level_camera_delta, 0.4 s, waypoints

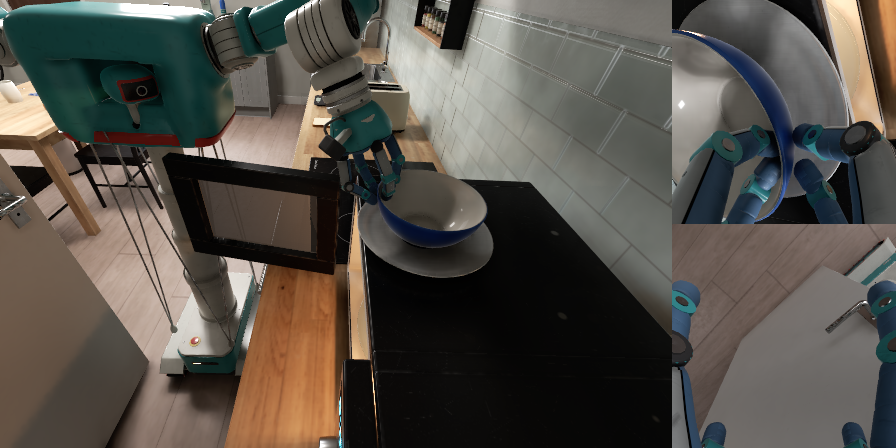R -1110 130 553, 0 100 0, 100 0 -1, 126, tips 0 -73 123, 72 0 123, 0 72 123, -72 0 123. L 79 245 374, 42 89 -18, -85 31 -43, 12, tips 0 17 122, 9 0 121, 0 -8 118, -19 0 122. Camera 1510, 3 64 77, 100 -4 0

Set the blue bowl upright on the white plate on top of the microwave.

R500500500 L495486503500500500534t500515501i521500501m500481504r486500500
